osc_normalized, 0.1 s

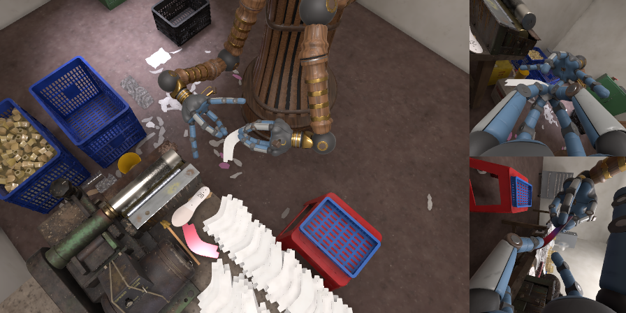R 615 -398 836, 68 71 -19, 55 -33 77, 30, tips 0 -25 179, 144 0 159, 0 24 178, -144 0 159. L 630 -314 857, -22 -95 -23, -16 -20 97, 4, tips 0 12 178, 12 0 179, 0 -12 179, -12 0 178. Camera 1117 -350 1846, -37 0 -93, 0 100 0

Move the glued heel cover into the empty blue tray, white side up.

[-0.063, -0.067, 0.019, 0.000, 0.000, 0.000, 0.59, 0.000, 0.000, 0.000, 0.000, 0.000, 0.000, 0.000, 0.000, 0.000, 0.000, 0.000, 0.000, 0.077, 0.105, -0.044, 0.058, 0.000, 0.099, 1.00, 0.000, 0.000, 0.000, 0.000, 0.000, 0.000, 0.000, 0.000, 0.000, 0.000, 0.000, 0.000]
